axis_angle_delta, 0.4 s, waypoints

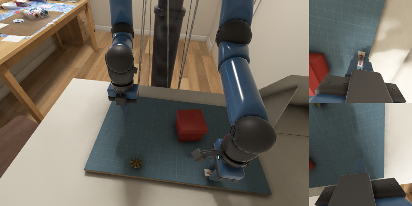R 482 -114 80, 0 0 -100, 1 -100 0, 0. L 659 205 56, -1 0 -100, 100 1 -1, 20. Base. Camera 849 10 537, -68 -3 -73, -12 99 6

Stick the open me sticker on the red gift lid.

right position: 0.0 -0.1 4.0; rotation: 0.89 0.07 -0.45 0.1
left position: -0.1 0.0 3.9; rotation: 0.11 -0.99 -0.08 0.1; gripper: 1.7
base: 0.0 0.0 0.0
